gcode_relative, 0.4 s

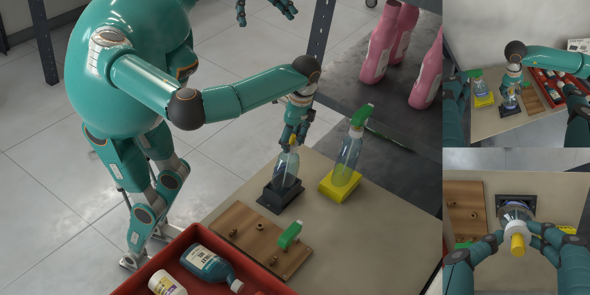R 546 -149 206, 0 0 -100, 22 98 0, 28, tips 0 -23 145, 12 22 146, -12 22 146. L 406 -46 494, 71 -56 -42, -60 -80 5, 126, tips 0 75 145, 12 -74 147, -12 -74 147. Base. Camera 723 -1152 1090, -26 69 -68, 92 40 6

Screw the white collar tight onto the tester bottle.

T1 G91 G1 X-0.1 Y0.0 Z-0.3 A-0.1 B0.0 C14.1 S31.1
T1 M100 (thumb) 0.0 -22.6 8.2
T1 M100 (index) 0.0 18.2 5.3
T1 M100 (middle) 0.0 18.3 5.5
